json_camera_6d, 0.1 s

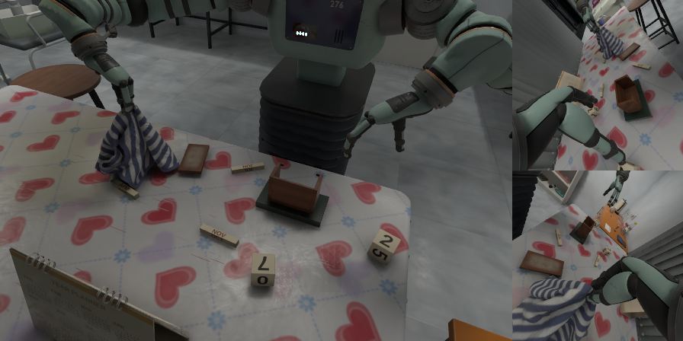R -279 -136 668, -3 75 66, 79 43 -45, 0, tips 12 31 106, 18 41 105, 4 44 106. L 209 -39 552, -3 75 66, 99 -6 11, 81, tips 13 10 103, 18 -89 104, 3 -90 105. Base. Camera 530, 3 -75 -66
{"right": {"position": [-0.279, -0.136, 0.668], "rotation": [0.616, -0.502, 0.607, 0.787, 0.425, -0.447], "gripper": 0.000, "thumb": [0.012, 0.031, 0.106], "index": [0.018, 0.041, 0.105], "middle": [0.004, 0.044, 0.106]}, "left": {"position": [0.209, -0.039, 0.552], "rotation": [-0.124, -0.658, 0.743, 0.992, -0.060, 0.112], "gripper": 0.081, "thumb": [0.013, 0.010, 0.103], "index": [0.018, -0.089, 0.104], "middle": [0.003, -0.090, 0.105]}, "base": [0.000, 0.000, 0.000]}

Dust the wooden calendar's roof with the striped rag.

{"right": {"position": [-0.239, -0.154, 0.670], "rotation": [0.615, -0.506, 0.605, 0.788, 0.422, -0.448], "gripper": 0.000, "thumb": [0.019, 0.075, 0.079], "index": [0.014, 0.014, 0.088], "middle": [0.004, 0.028, 0.097]}, "left": {"position": [0.209, -0.039, 0.552], "rotation": [-0.124, -0.658, 0.743, 0.992, -0.059, 0.113], "gripper": 0.081, "thumb": [0.013, 0.010, 0.103], "index": [0.018, -0.089, 0.104], "middle": [0.003, -0.090, 0.105]}, "base": [0.000, 0.000, 0.000]}
